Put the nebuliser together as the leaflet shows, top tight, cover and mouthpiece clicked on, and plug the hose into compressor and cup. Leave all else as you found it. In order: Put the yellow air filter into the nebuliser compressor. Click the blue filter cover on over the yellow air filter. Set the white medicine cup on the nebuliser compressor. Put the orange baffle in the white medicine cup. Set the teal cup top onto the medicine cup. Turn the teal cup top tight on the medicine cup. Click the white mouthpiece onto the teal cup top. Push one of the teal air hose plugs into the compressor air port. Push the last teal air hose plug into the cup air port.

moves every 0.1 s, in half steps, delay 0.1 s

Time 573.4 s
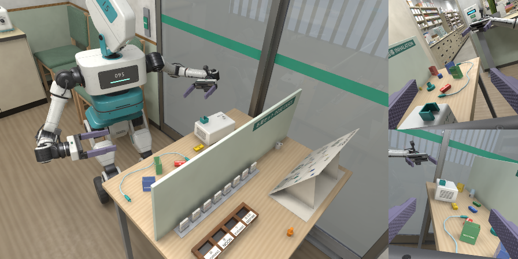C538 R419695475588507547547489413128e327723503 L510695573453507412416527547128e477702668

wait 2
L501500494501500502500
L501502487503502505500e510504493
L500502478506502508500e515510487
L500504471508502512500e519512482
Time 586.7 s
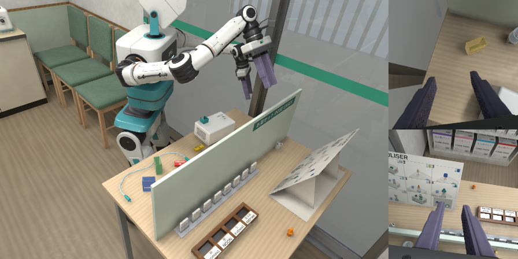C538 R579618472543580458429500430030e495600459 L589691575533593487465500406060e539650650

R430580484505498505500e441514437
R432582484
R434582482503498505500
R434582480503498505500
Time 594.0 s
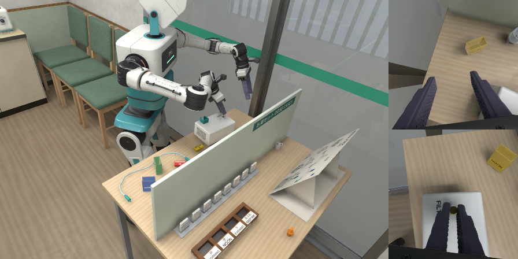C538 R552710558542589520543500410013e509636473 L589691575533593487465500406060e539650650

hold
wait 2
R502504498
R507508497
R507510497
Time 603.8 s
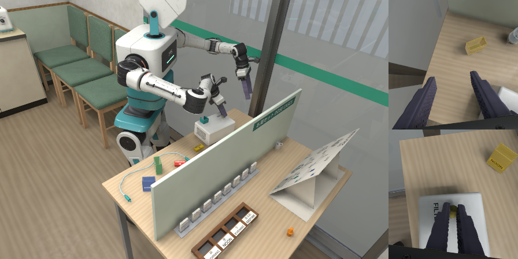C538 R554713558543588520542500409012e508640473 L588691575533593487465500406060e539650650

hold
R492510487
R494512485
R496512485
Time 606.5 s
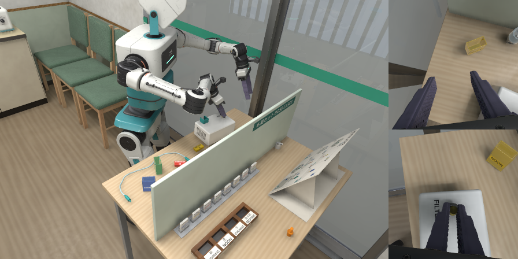C538 R552713558543588520542500409013e508640473 L588691575533593487465500406060e539650650

hold
R498508498500502502500
R498510498
hold
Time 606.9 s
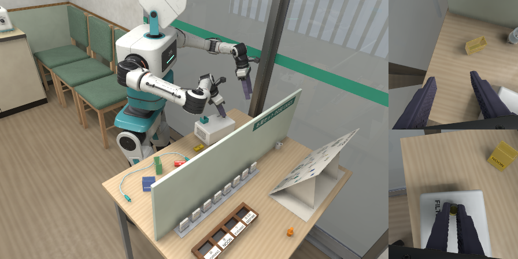C538 R552713558543588520542500409012e508640472 L588691575533593487465500406060e539650650

R500510500
R502510502
hold
R504508503
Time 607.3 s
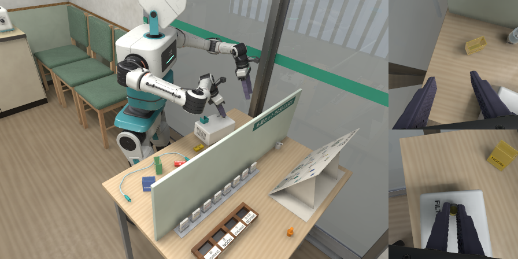C538 R553713558543588520541500409012e508640473 L588691575533593487465500406060e539650650

R506508503
R506508503500500500500
R506508501
hold
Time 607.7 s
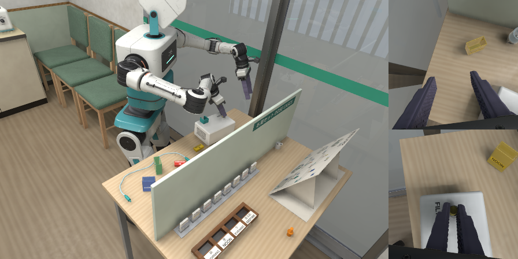C538 R553713559543588520542500409012e508640473 L588691575533593487465500406060e539650650

R503508496
R505508497
R507508495
R507508493
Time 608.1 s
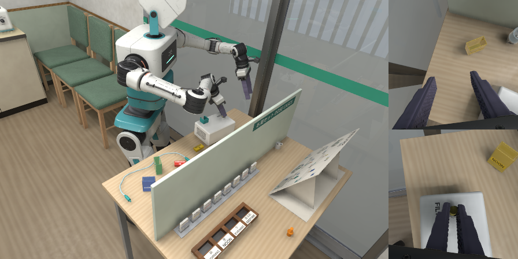C538 R553713559543588520542501409012e508640473 L588691575533593487465500406060e539650650

R507508491
R505508491
R502504498
R502504498
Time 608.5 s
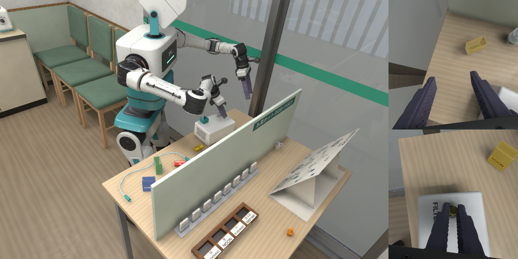C538 R554714558542588520542501409013e508640473 L589691575533593487465500406060e539650650

R500506500500500500500
R500508500
R500508500
R500510500
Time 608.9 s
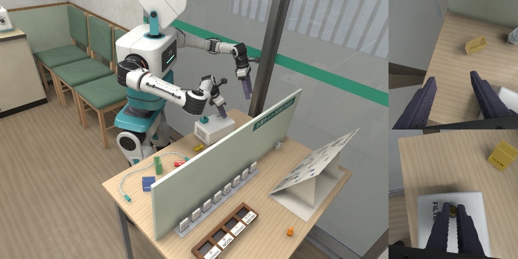C538 R554715558543588520542501409013e508641473 L588691575533593487465500406060e539650650

R500512500
R500512500500500502500
R498512500
hold
R498510498
hold
R500500500500500500500
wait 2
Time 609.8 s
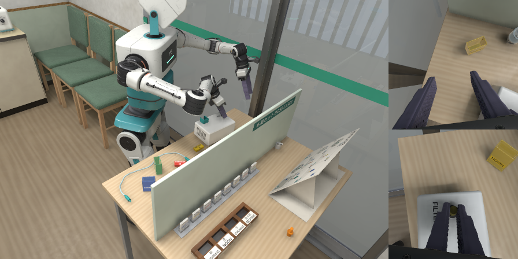C538 R554715558543588520542500409013e508641473 L589691575533593487465500406060e539650650

hold
hold
R502500500500500500515
hold
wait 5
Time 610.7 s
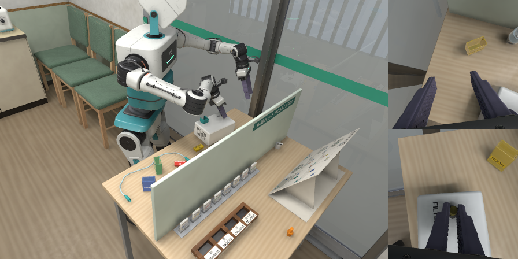C538 R554715558543588520542500409021e508641473 L589691575533593487465500406060e539650650

hold
R493496491500504500500 L499510506500498500500
R486486474500510502500 L499526518500496500500
R477486448500520502500 L501548535500492500500
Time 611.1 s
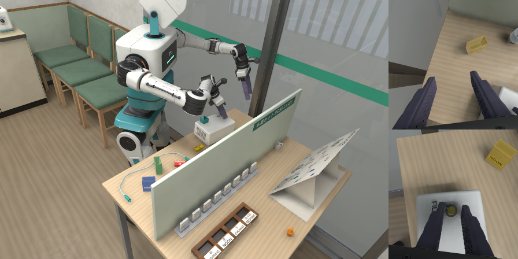C538 R553714556543588519540500408028e508641472 L588693576533593488466500406060e539650651

R467496420499532504503 L501568549500490500500
R462506403499540506504 L502578557500488500500
R463510397499542506500e462500442 L501580559500488502500
R461512397499542506500e458498441 L501570551500488502500
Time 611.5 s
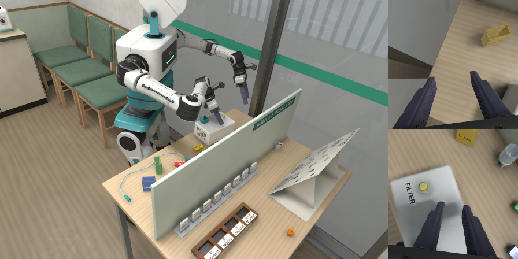C538 R546713539544590508516501401032e502641462 L589707587534594490473500404060e533655659

R461512397499542504500e454504445 L500552538502490500500
R459512397499542506504e449506446 L499532522
R457512397499542506500e447500448 L499514510
R454510400499542506500e443500449
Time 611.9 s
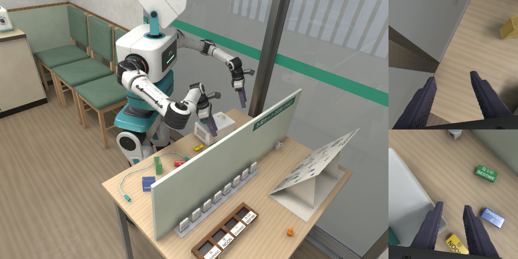C538 R538716516541591495484502401036e492641449 L589717594534594493478500402060e528657664

R450510402499542506500e438500453
R447510403501542506500e434498456
R443512405501544504500e429494457
R439512408501544504503
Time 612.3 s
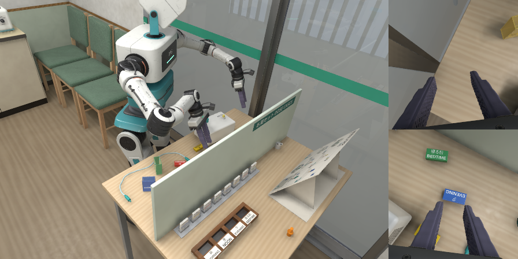C538 R527718495534593484454501411036e478641438 L589718594534594493478500402060e528657664

R434510413501542506500
R429510417501542506504
R429508417501542504500
R429508417501542504500
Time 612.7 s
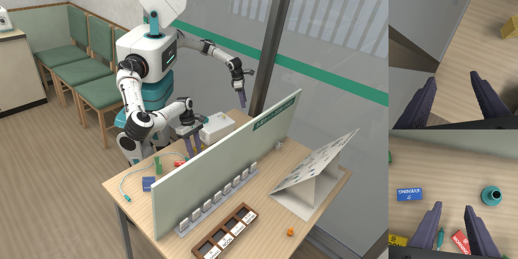C538 R512720476524594476428501431040e460640430 L589717594534594493478500402060e528657664

R429508419504542503500
R427510419504542503500
R427510419504542503500
R428510423504540503504
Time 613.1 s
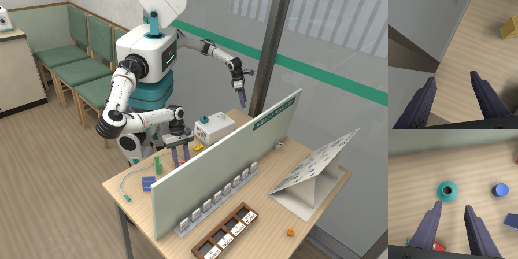C538 R496722457514595473410501457040e438636427 L589717594534594493478500402060e528657664

R432508425504538503500
R443506435502534502500
R457506451502526502500
R474504470502516502500
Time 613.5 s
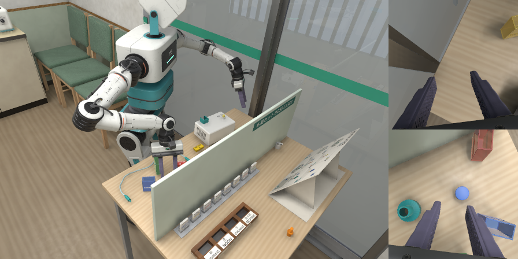C538 R483724442505596473402500483044e419630428 L589717594534594493478500402060e528657664

hold
hold
hold
R501516494498500500503
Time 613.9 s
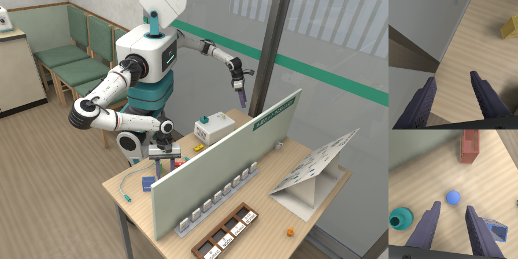C538 R481724440503596473401500487044e416629429 L589717594534594493478500402060e528657664

R502532486498500500506
R503542482
R505544482
R502540486
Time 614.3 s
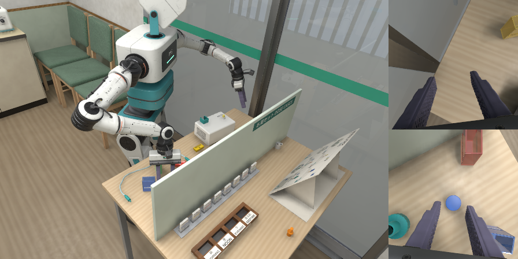C538 R481731437503596472401500487044e418630429 L589717594534594493478500402060e528657664

R502532488
R499528492
R501524494
R501514496
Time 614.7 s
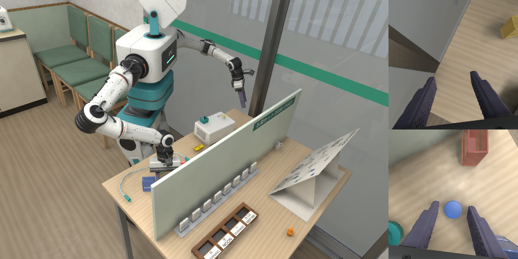C538 R481738435503596472401500487050e421632428 L589717594534594493478500402060e528657664

hold
R500500500
hold
R500500500500500500470
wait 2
